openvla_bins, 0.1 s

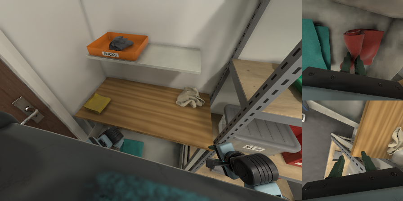R 277 235 531, -1 24 97, -30 -93 23, 48. L -243 266 749, -31 47 83, -88 -47 -7, 12. Base. Head 15 47. Camera 1443, 0 -68 -73

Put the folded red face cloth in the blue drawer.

128 128 128 128 128 128 111 130 128 127 128 130 126 120 128 128 128 128 128
